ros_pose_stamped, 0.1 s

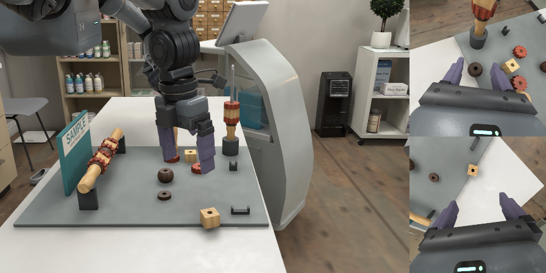R 358 -387 185, 9 0 -100, 71 -70 7, 94. L 381 92 77, 62 -44 -65, -57 -82 0, 62. Camera 384 -1022 476, 1 93 -36, 100 -1 0
right_pose: {position: {x: 0.3581, y: -0.3867, z: 0.1850}, orientation: {x: 0.921, y: 0.386, z: 0.043, w: 0.018}}
right_gripper: {position: 0.0940}
left_pose: {position: {x: 0.3808, y: 0.0917, z: 0.0769}, orientation: {x: 0.866, y: -0.273, z: 0.400, w: 0.126}}
left_gripper: {position: 0.0619}

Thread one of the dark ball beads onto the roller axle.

right_pose: {position: {x: 0.3581, y: -0.3865, z: 0.1849}, orientation: {x: 0.921, y: 0.386, z: 0.043, w: 0.017}}
left_pose: {position: {x: 0.3813, y: 0.0920, z: 0.0766}, orientation: {x: 0.866, y: -0.273, z: 0.400, w: 0.126}}
